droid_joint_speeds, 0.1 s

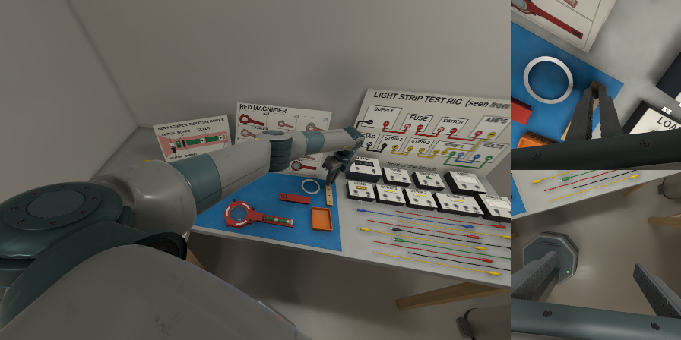R joints -15 124 15 121 -62 72 -145, 449 -427 430, 0 0 -100, 0 -100 0, 128. L joints 65 1 -77 36 -115 77 -85, 751 53 30, 0 0 -100, 87 -49 0, 11. Torso joints 898. Base. Head 33 50. Camera 121 40 756, 54 35 -77, 55 -84 0

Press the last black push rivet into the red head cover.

[0.00, 0.00, 0.00, 0.00, 0.00, 0.00, 0.00, 0.00, 0.02, 0.05, 0.00, 0.12, 0.01, 0.06, 0.06, 0.95, 0.000, 0.000, 0.000, 0.00, 0.00, 0.00]
